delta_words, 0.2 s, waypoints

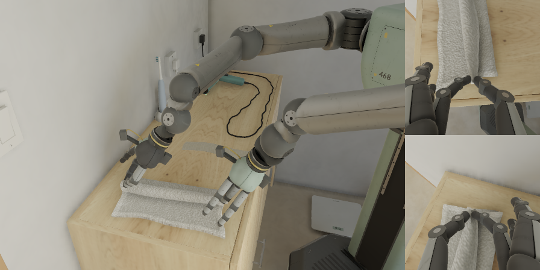R -210 594 713, -61 79 -6, -10 0 99, 2, tips 0 -14 145, 23 78 145, 0 5 147, -23 78 145. L 58 594 647, -45 87 21, 39 -1 92, 1, tips 0 11 145, 23 -80 144, 0 -8 148, -23 -80 144. Camera 655, 0 53 85, 100 0 0

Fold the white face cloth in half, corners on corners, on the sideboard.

R left 3 down 17 near 17 tipaway 0 close 2t500508497i500501500m500488494r500500499 L left 3 down 16 near 15 tipaway 0 close 1t500493497i500501500m500512495r500501500
